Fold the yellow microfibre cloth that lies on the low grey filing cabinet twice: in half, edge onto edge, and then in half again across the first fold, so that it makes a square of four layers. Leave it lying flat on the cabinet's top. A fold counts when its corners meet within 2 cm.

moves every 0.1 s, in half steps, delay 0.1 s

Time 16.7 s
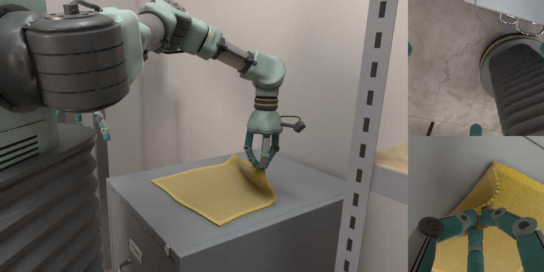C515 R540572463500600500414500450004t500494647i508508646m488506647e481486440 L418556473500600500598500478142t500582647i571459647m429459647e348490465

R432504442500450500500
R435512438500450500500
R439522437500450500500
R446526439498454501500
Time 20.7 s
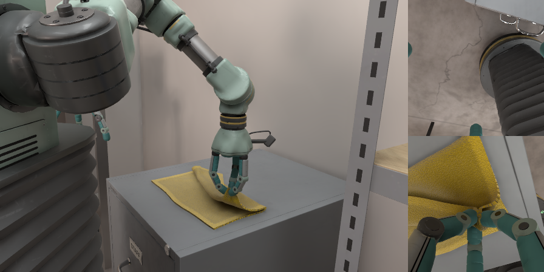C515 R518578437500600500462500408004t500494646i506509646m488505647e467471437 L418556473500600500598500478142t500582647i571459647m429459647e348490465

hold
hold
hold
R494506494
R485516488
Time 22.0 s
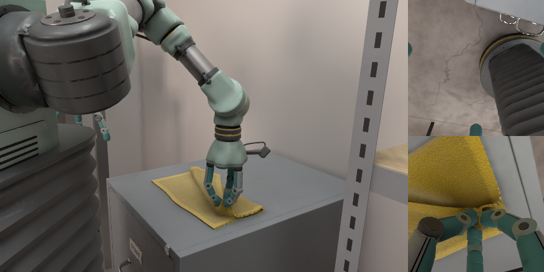C515 R515585435500600500462500408004t500494646i506509646m488505647e466475438 L418556473500600500598500478142t500582647i571459647m429459647e348490465

hold
Rt500503494i497493494m510496492
Rt500488498i511501499m492506499
Rt500488499m492507499
Rt500482502i513504502m489509501
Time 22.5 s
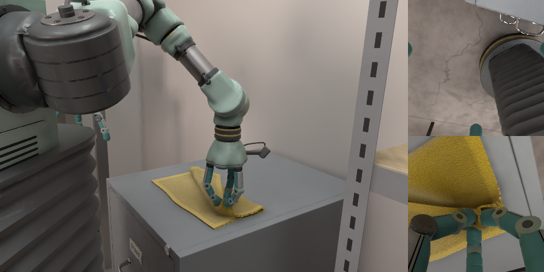C515 R515585435500600500462500408011t500488644i511508644m486506645e466475438 L418556473500600500598500478142t500582647i571459647m429459647e348490465

Rt500486502i512506502
hold
hold
hold
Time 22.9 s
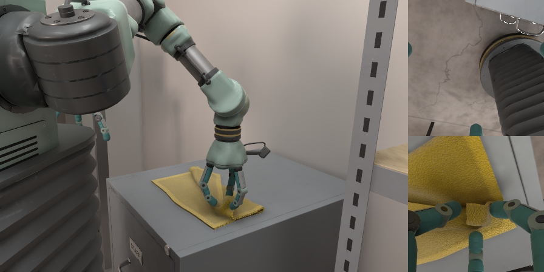C515 R515585435500600500462500408039t500472646i523513646m476514646e466475438 L418556473500600500598500478142t500582647i571459647m429459647e348490465

hold
hold
R499478492t500499500i501501500m499501500
R500460487
R498442482t500499500
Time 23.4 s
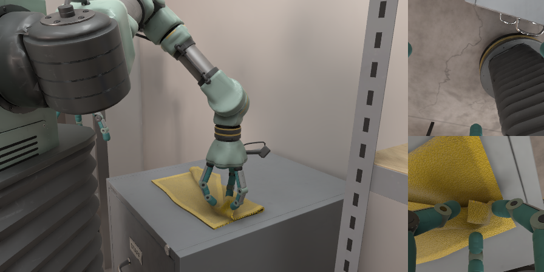C515 R515584435500600500462500408041t500472646i525514647m475514647e466475438 L418556473500600500598500478142t500582647i571459647m429459647e348490465

R497438480
R498452484
R500470489
hold
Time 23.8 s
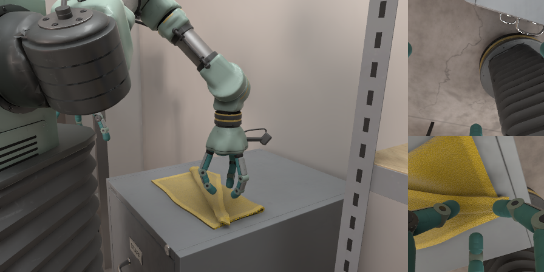C515 R515576433500600500462500408043t500471646i526515647m475515647e465468436 L418556473500600500598500478142t500582647i571459647m429459647e348490465

hold
hold
hold
hold
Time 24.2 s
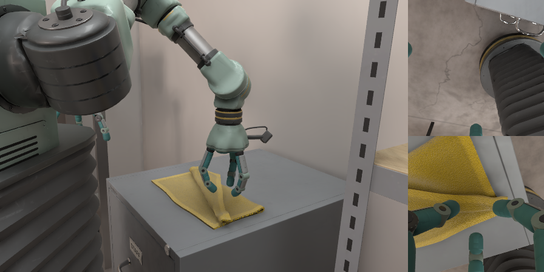C515 R515575432500600500462500408043t500471646i526515647m475515647e465467435 L418556473500600500598500478142t500582647i571459647m429459647e348490465

hold
R497484527500508500500t500501500i498499500m502499500
R494474555500514500500t500505499i494496498m506496498
R494468589500520500500t500502499i497498499m503498499
R491474612500522500500t500500501i501500500m499500500
R492482624500522500500t500498501i502501501
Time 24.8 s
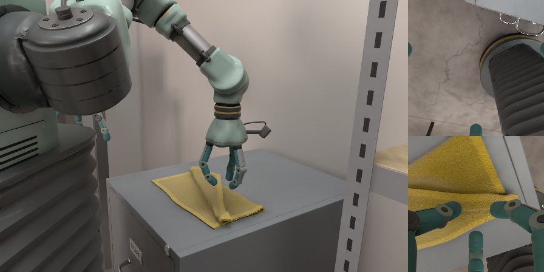C515 R515572439500600500457500410035t500474646i522513646m479512646e461468436 L418556473500600500598500478142t500582647i571459647m429459647e348490465

R490492631500520500500i502501501
R491500633500518500500
R491510633500518500500e509566520
R491518633502518499500e522570520
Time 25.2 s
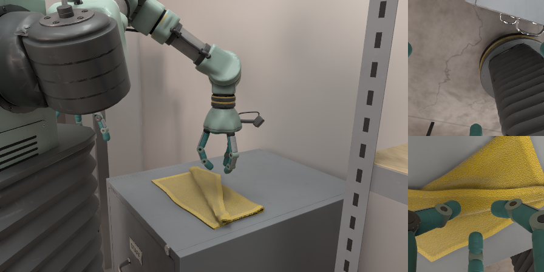C515 R514571458500600499447499415040t500472647i524514646m476514646e457474438 L418556473500600500598500478142t500582647i571459647m429459647e348490465

R492524631502518499500
R492532626502518499500
R492538618502518499500
R492542603502516499500
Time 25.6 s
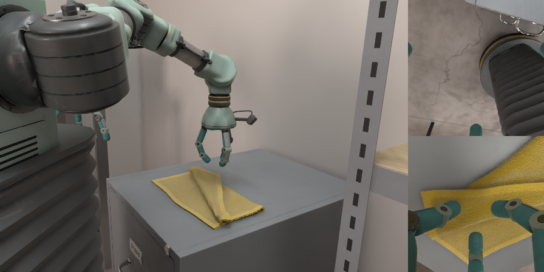C515 R512574479500600499440499420040t500472647i524514647m476514646e461485441 L418556473500600500598500478142t500582647i571459647m429459647e348490465

R493542581502514499500
R496532553502510499500
hold
hold
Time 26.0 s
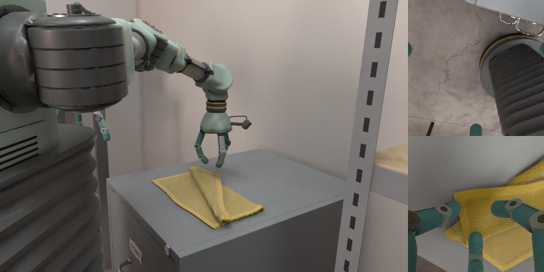C515 R511581493500600499434500425040t500472647i524514647m476514646e468498442 L418556473500600500598500478142t500582647i571459647m429459647e348490465

R498498501
hold
hold
R501512497500512500500
R506526498500522500500
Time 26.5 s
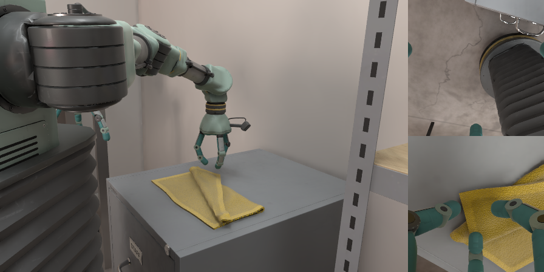C515 R511582495500600500433500426040t500472647i524514647m476514646e469499442 L418556473500600500598500478142t500582647i571459647m429459647e348490465

R508538499500530500500
R508540499500530500500
R506536498500526500500
R503532497501522502500
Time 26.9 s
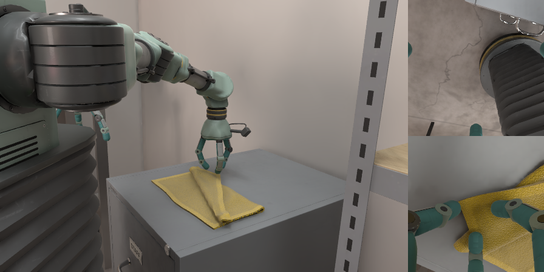C515 R512587495500600500424500435040t500472647i524514647m476514646e471504442 L418556473500600500598500478142t500582647i571459647m429459647e348490465

R501524496500516500500
R499518496500512500500
R499510496502508499500
hold
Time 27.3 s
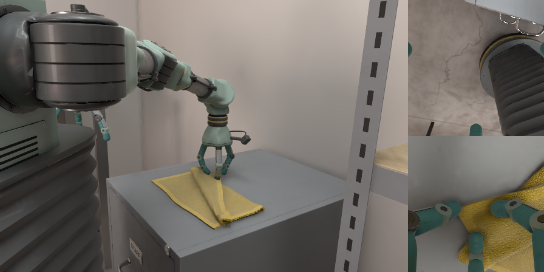C515 R513591495500600499418500443039t500472647i524514647m476514646e473508442 L418556473500600500598500478142t500582647i571459647m429459647e348490465

hold
R499504496500500500500m499501501
Rm498501502
Ri500501500
Rt500505499i496499500m501499501
R498506494t500506500i496498500m503498501
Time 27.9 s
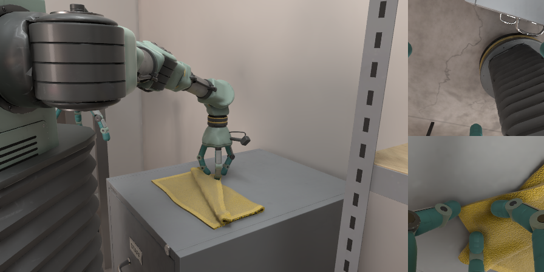C515 R513591495500600500417500445039t500472647i524514646m477514646e473508442 L418556473500600500598500478142t500582647i571459647m429459647e348490465

hold
R497506492t500504500i496498500m503498500
R498506490t500505500i496498500m503498500
R498506490t500505500i496498500m503498500
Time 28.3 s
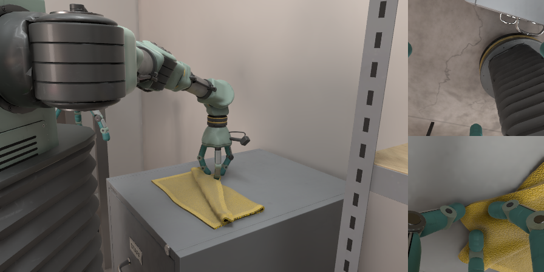C515 R512591495500600500417500445031t500478647i521512646m480512646e472508442 L418556473500600500598500478142t500582647i571459647m429459647e348490465

R498506490t500505500i496498500m503498501
Rt500505500i496498500m503499501
R497506491t500505500i496498500m503499501
Rt500505500i496498500m503499501
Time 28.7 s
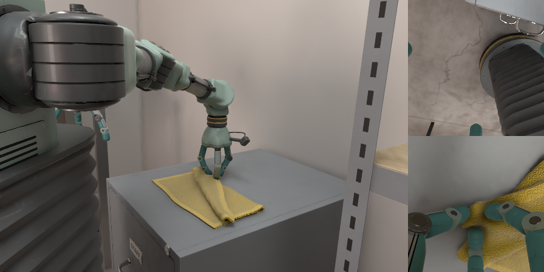C515 R512591495500600500417500445021t500484647i517510647m482509646e472507442 L418556473500600500598500478142t500582647i571459647m429459647e348490465

R498506490t500505500i495498500m503499501
R498506490t500505500i495498500m503499501
R498506490t500505500i495498500m504499501
R498506490t500505500i495497500
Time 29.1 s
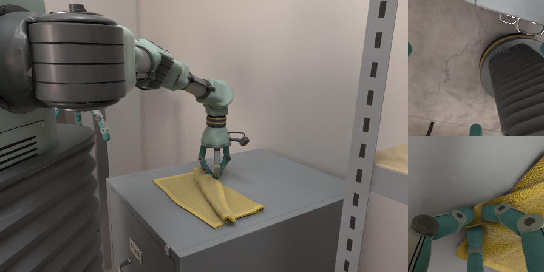C515 R512591494500600500417500445012t500490647i514507647m485507646e471507442 L418556473500600500598500478142t500582647i571459647m429459647e348490465

Rt500506499i494497499m504499500
Rt500507499i494497499m500501500
R497504491t500509496i490495495m509496496
R495490487497506503500t500521487i474485482m524487484
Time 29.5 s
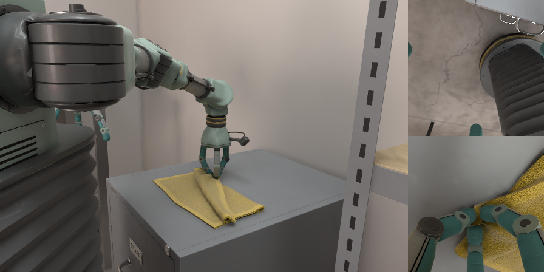C515 R512591494500600500417500445008t500492648i512507648m487506647e470506442 L418556473500600500598500478142t500582647i571459647m429459647e348490465

R491472480496514508500t500532476i463478466m536480469
R483446472495524510500t500534473i461476461m538478464
R476430468496530512500
R475438473495524510500m537479465
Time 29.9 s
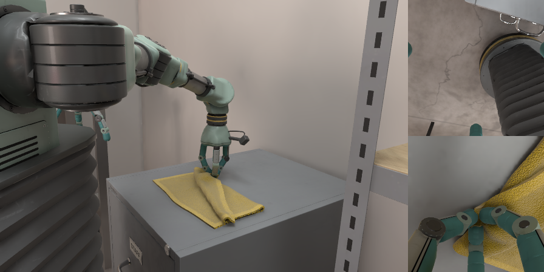C515 R511589492497600499414497450004t500494647i510507647m489506646e469504442 L418556473500600500598500478142t500582647i571459647m429459647e348490465

hold
R492482490
hold
hold
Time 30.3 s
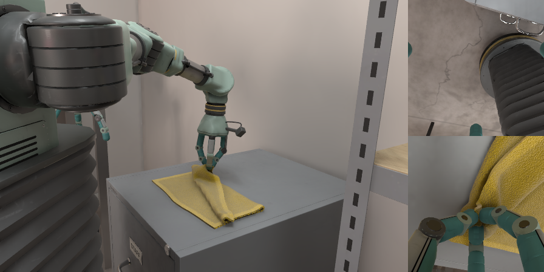C515 R508581488493600497409492459004t500494647i510507647m490506646e465498442 L418556473500600500598500478142t500582647i571459647m429459647e348490465

hold
hold
hold
R478480487498514507500e495482498
R455464476494526513500
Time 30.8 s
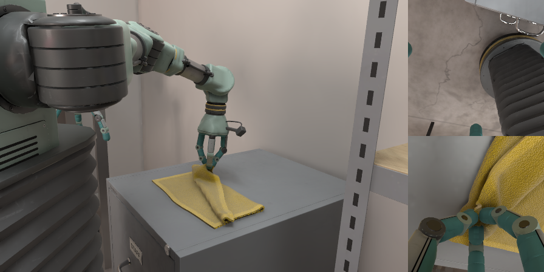C515 R508581488493600497409492459004t500494647i510507647m490506646e465498442 L418556473500600500598500478142t500582647i571459647m429459647e348490465

R431458468491536516500t500532474
R418466466489540517500
R414484469488538515500i462477462
R421500475488536515500
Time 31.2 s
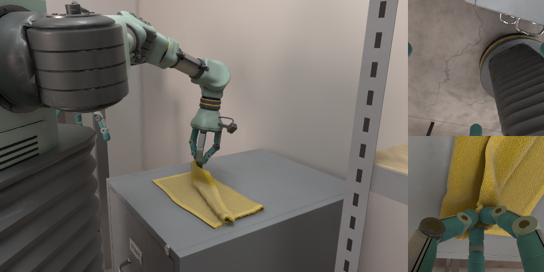C515 R501577485486599496405486471004t500494647i510507647m490507646e460492442 L418556473500600500598500478142t500582647i571459647m429459647e348490465

R443506484
R467506491494514506500
R487502494497506503500
hold
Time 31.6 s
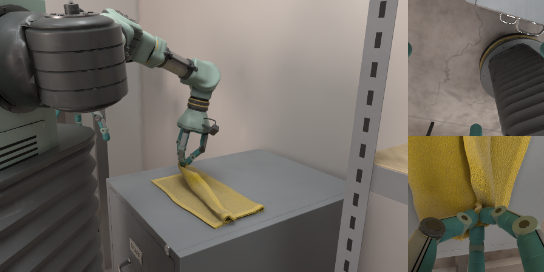C515 R489577482479597493403478489004t500495647i510507647m490507646e454492441 L418556473500600500598500478142t500582647i571459647m429459647e348490465

hold
hold
hold
R499496498
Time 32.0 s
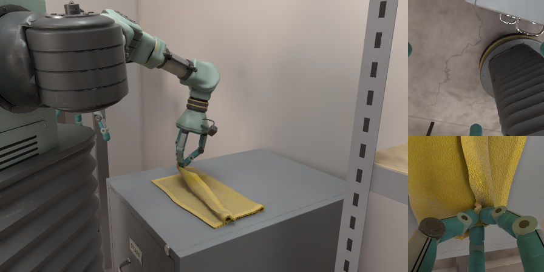C515 R489577482478597493403477490004t500495647i510507647m490507646e454492441 L418556473500600500598500478142t500582647i571459647m429459647e348490465

R496500499501502502500
R488510502497508503500
R479522507496514506500
R476532509492518507500
R476532509494518506500
R479530506494516506500
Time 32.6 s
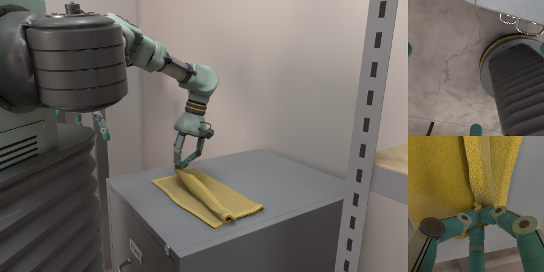C515 R486580483475597492403475496004t500495647i510507647m490507646e454495441 L418556473500600500598500478142t500582647i571459647m429459647e348490465

R484524504496512506500
hold
hold
R499500498500502500500
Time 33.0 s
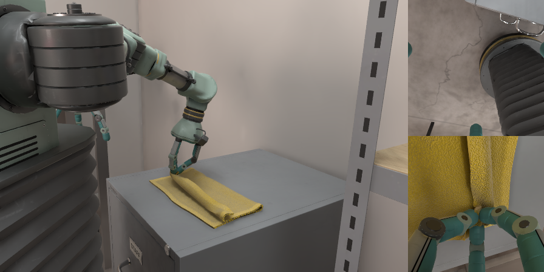C515 R483584484472596491404472504004t500495647i510507647m490507646e455499442 L418556473500600500598500478142t500582647i571459647m429459647e348490465

hold
hold
hold
hold
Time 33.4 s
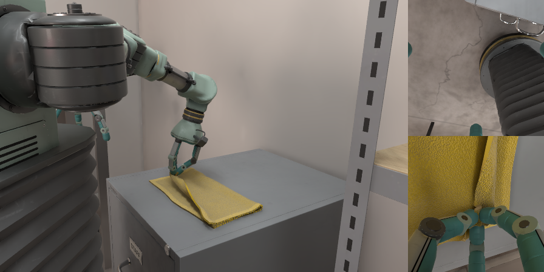C515 R483584484472595491404472505004t500495647i510507647m490507646e455499442 L418556473500600500598500478142t500582647i571459647m429459647e348490465

hold
Rt500521485i472483477m525484480
Rt500491498i505502498m492503500
Rt500489498i509504499m489505500
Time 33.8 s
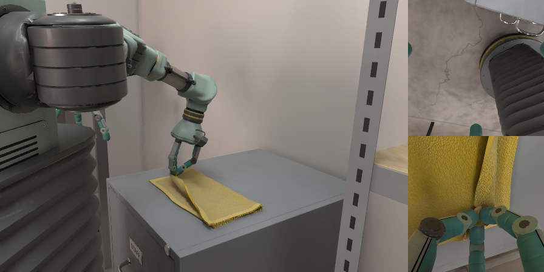C515 R483585484472596491404472505004t500494647i510507647m490507646e455499442 L418556473500600500598500478142t500582647i571459647m429459647e348490465

Rt500487499i509505500m489506501
Rt500483502i512507502m489507502
hold
hold
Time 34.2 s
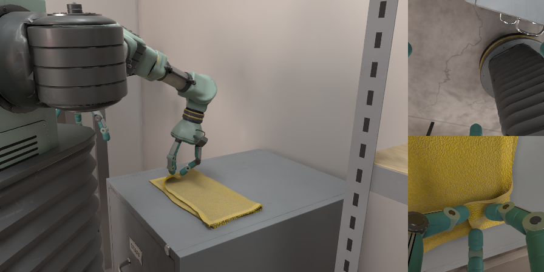C515 R483585484472596491404472505027t500480646i519511646m479511646e455499442 L418556473500600500598500478142t500582647i571459647m429459647e348490465

Ri503502500
hold
hold
hold
R495478498t500498500i501500500m499501500
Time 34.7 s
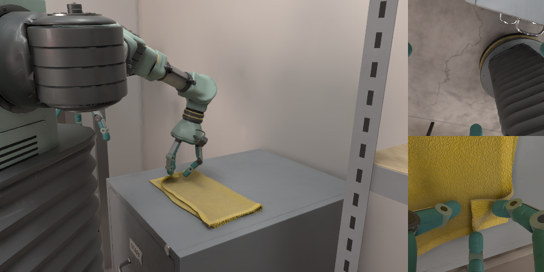C515 R483584484472596491404472505040t500472647i525514647m476514647e455499442 L418556473500600500598500478142t500582647i571459647m429459647e348490465

R489460500
R484440502t500499500e492460496
R482436502e497454497
R485450501
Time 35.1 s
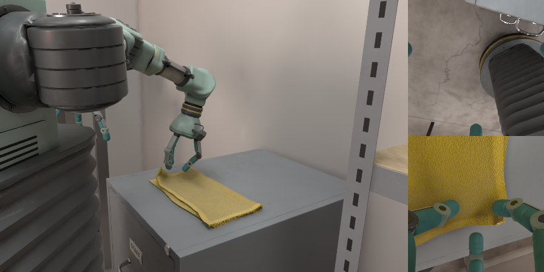C515 R482579484472596491404472505043t500470647i525514647m475515647e454496441 L418556473500600500598500478142t500582647i571459647m429459647e348490465

hold
hold
hold
hold
hold
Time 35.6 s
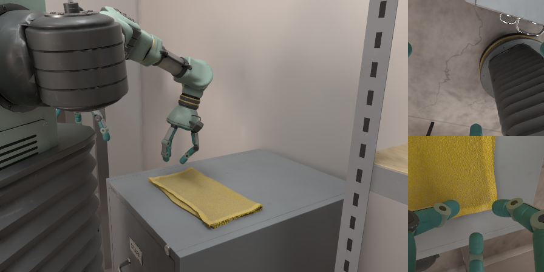C515 R480575485472596491404472505043t500471647i525514647m475515647e453491441 L418556473500600500598500478142t500582647i571459647m429459647e348490465

R500496500498512494500i500501500m499500500e507498502
R499496504493524488500e506490500
R500496511491536482500e504488499
R499496515491540480500e504494501
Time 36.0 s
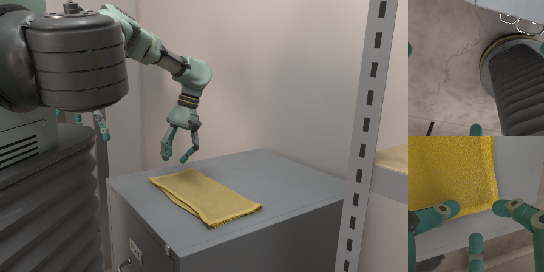C515 R480574485474596491404475512043t500471647i525515647m474515647e453490441 L418556473500600500598500478142t500582647i571459647m429459647e348490465

R500498519491542480500e504502501
R501498521491542480500e507508502
R500500523493542479500e508512504
R500504523493542479500e508520504
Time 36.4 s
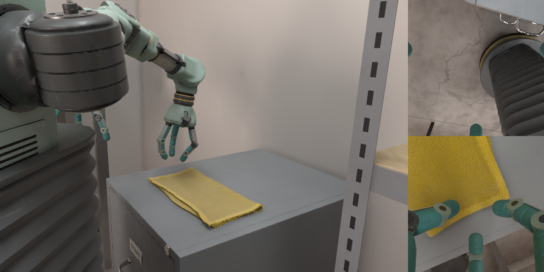C515 R481574488483598491407487533043t500471647i525515647m474515647e453488440 L418556473500600500598500478142t500582647i571459647m429459647e348490465

R501506525495542481500e506528504
R501508527497542480500e506532504
R501510527497542480500e508536504
R501512525497544480500e510540505
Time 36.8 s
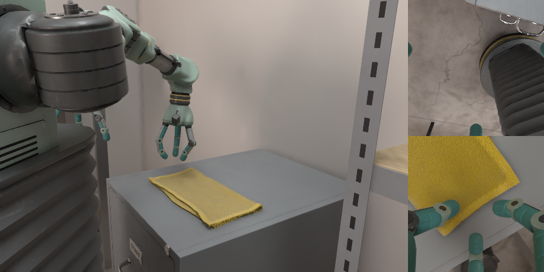C515 R481576493491599491416498553043t500471647i525515647m474515647e453491441 L418556473500600500598500478142t500582647i571459647m429459647e348490465

R501516525499544479500e508546504
R502520523499544479500e510552503
R501522521501542478500e510554505
R500524517501540480500e511548502
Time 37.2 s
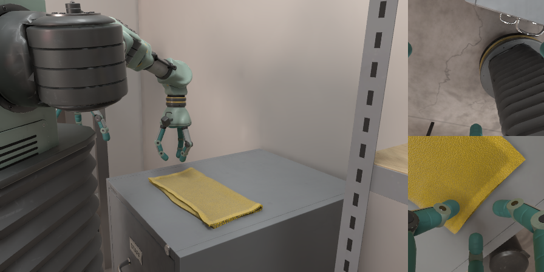C515 R481579497500600490430507571043t500471647i525515647m474515647e453496441 L418556473500600500598500478142t500582647i571459647m429459647e348490465

R499520509502530487500
hold
hold
hold
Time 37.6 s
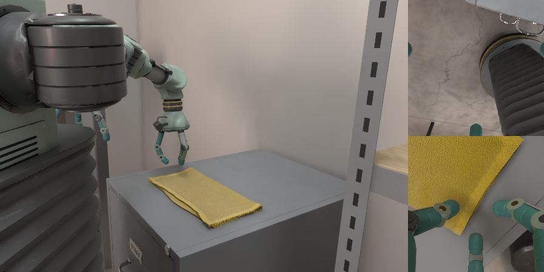C515 R481582499506599490443511581043t500471647i525515647m474515647e453501441 L418556473500600500598500478142t500582647i571459647m429459647e348490465

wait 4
R502496495
hold
hold
hold
R501512496
R502526493
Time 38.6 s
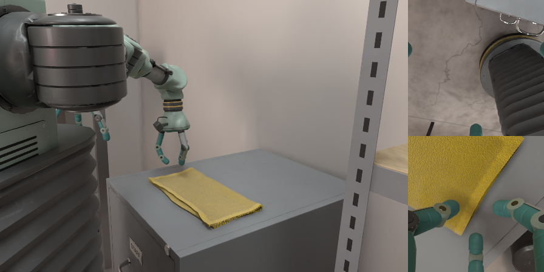C515 R482582499506599490443511581043t500471647i525515647m474515647e453501441 L418556473500600500598500478142t500582647i571459647m429459647e348490465

R502538493
R502540493
R500536494
R500532494
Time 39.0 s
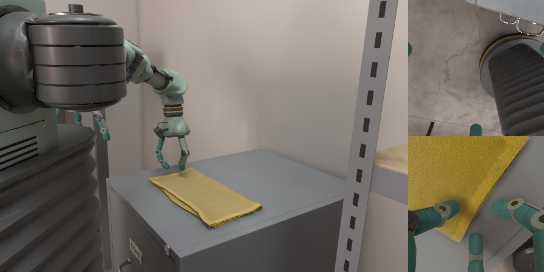C515 R482587499506599490443511581043t500471647i525515647m474515647e454505442 L418556473500600500598500478142t500582647i571459647m429459647e348490465

R501524496
R501518496
hold
R501504496
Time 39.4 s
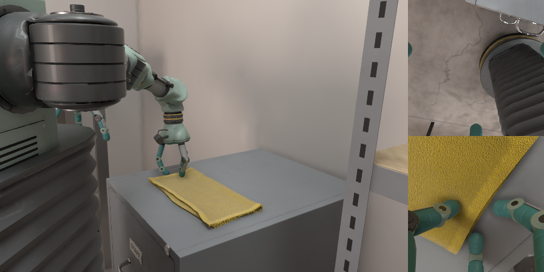C515 R482591499506599490443511581043t500471647i525515647m474515647e455508442 L418556473500600500598500478142t500582647i571459647m429459647e348490465

Rt500499500
hold
Rt500500499i501500500
hold
Rt500505500i496498500m504499500
R502502493t500504500m504498500
R503502490t500504500
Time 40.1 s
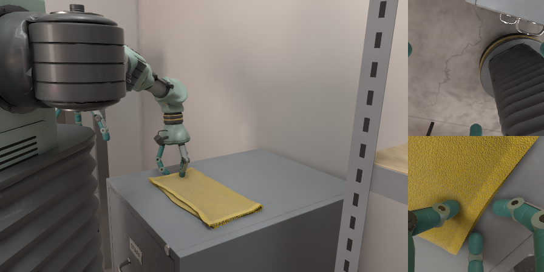C515 R482591499506599491443511581043t500471646i526514647m474514646e455508442 L418556473500600500598500478142t500582647i571459647m429459647e348490465

R504502488t500505500i496498500m504498500
R504502488i496498500m504498500
R504500488t500505500i496497500m504498500
R504500488t500505500i496497500m504498500
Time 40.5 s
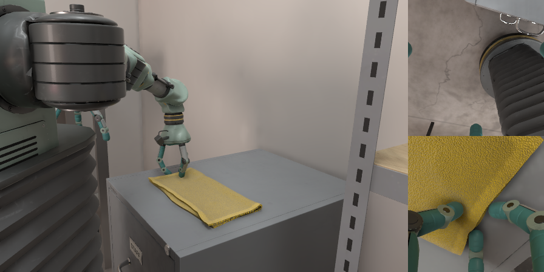C515 R482592498506599491443511582032t500476647i521512646m479512646e455508442 L418556473500600500598500478142t500582647i571459647m429459647e348490465

R504500488t500505500i496497500m504498500
R504500488500500500500t500505500i496497500m504497500
R504500488t500505500i496497500m504497500
R504500488t500505500i496497500m504497500
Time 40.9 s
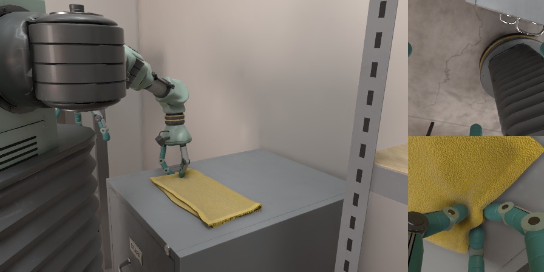C515 R483592497506599490443512581022t500481647i516509647m484510646e454507441 L418556473500600500598500478142t500582647i571459647m429459647e348490465

Rt500505500i495497500m504497500
R503500490t500505500i495497500m504497500
R502500489t500505500i495497500m505497500
R504500488t500501500i494497500m505497500e506496500
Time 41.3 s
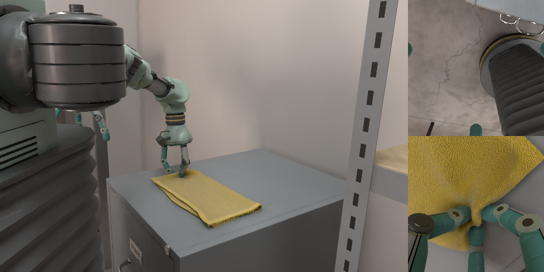C515 R484591496507599490443512581013t500486647i512507647m487508647e453506441 L418556473500600500598500478142t500582647i571459647m429459647e348490465

Ri494496499m506496499e509498501
R503498490i493495499m506495499
R508484487501500504500i492495498m507495498e509478501
R514466480503500508500t500500499i496498498m507495498e509456501 Le504504501
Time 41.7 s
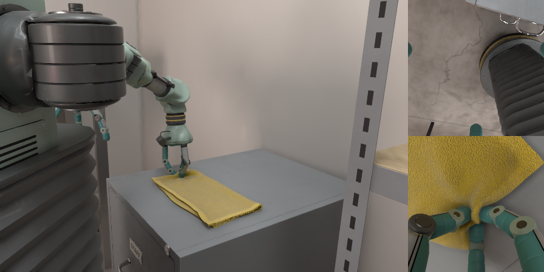C515 R484591495506599491443511581009t500486647i510506649m490506648e453505441 L418556473500600500598500478142t500582647i571459647m429459647e348490465

R522442467504502511500t500503499i494497497m505497497e508428499
R529428456507502512500t500516493i479489486m520489487e507410495
R524440460t500527484i465481471m532482472
R513462472t500534476i458477457m540477458
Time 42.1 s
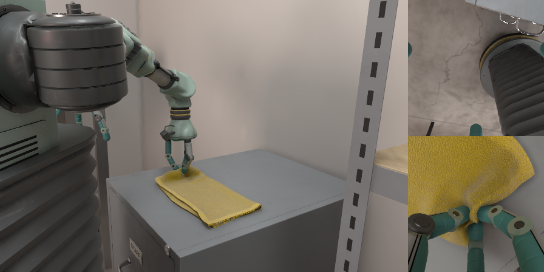C515 R487585492502600492443507582007t500486647i509504649m491505648e453495441 L418556473500600500598500478142t500582647i571459647m429459647e348490465

hold
Rt500532477m539478459
hold
hold
